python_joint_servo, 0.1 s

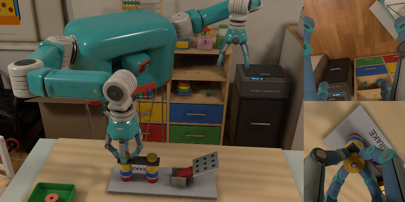R joints 92 56 -71 78 97 -95 -15, 563 -266 104, 0 0 -100, 54 84 0, 23, tips 0 -18 123, 18 0 122, 0 18 122, -18 0 122. L joints 93 91 -60 126 -64 98 -31, 353 322 181, 0 0 -100, 0 -100 0, 126, tips 0 73 123, 73 0 123, 0 -73 123, -73 0 123. Torso joints 295. Camera 1215 -562 684, -75 44 -50, 52 86 -2
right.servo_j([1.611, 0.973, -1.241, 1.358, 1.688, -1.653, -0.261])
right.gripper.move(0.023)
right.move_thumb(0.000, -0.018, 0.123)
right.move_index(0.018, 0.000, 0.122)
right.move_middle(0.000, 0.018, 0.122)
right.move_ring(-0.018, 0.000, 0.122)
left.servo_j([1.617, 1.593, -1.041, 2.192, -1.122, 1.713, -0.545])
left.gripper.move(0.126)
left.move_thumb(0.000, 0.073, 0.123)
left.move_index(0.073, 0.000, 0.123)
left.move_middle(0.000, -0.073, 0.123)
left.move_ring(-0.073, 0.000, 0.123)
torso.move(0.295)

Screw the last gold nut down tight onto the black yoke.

right.servo_j([1.612, 0.975, -1.239, 1.358, 1.691, -1.657, 0.181])
right.gripper.move(0.008)
right.move_thumb(0.000, -0.002, 0.114)
right.move_index(-0.003, 0.000, 0.111)
right.move_middle(0.000, -0.003, 0.111)
right.move_ring(0.003, 0.000, 0.111)
left.servo_j([1.618, 1.594, -1.039, 2.192, -1.120, 1.714, -0.544])
